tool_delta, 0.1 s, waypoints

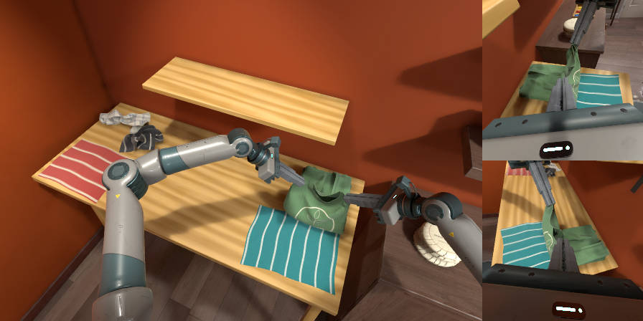R 355 766 541, -56 62 55, 70 0 71, 4. L 206 766 609, 78 63 -5, -7 0 -100, 3. Base. Camera 983, 1 74 67, 100 -2 0

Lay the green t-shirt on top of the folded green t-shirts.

R503533511485509512496 L504469513515509487497 B500500500
